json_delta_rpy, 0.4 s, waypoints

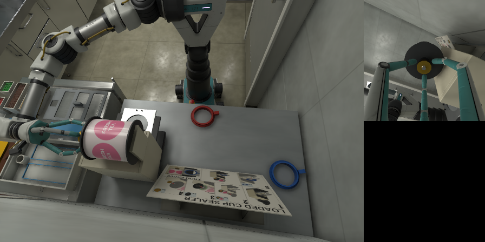R 602 -370 344, 11 99 0, -12 1 -99, 50, tips 0 -31 199, 27 15 200, -27 16 200. Base. Camera 801 -5 887, -41 -9 -91, -2 100 -9

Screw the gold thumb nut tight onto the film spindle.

{"arm": {"position": {"x": -0.3, "y": 0.4, "z": 0.1}, "rotation": {"roll": -9.8, "pitch": -58.9, "yaw": 5.3}, "grip": 0.18, "thumb": {"thumb_x": 0.0, "thumb_y": 11.0, "thumb_z": 0.0}, "index": {"index_x": -10.0, "index_y": -5.0, "index_z": 0.0}, "middle": {"middle_x": 10.0, "middle_y": -6.0, "middle_z": 0.0}}, "base": {"forward": 0.1, "left": 0.0, "turn_left": 0.0}}
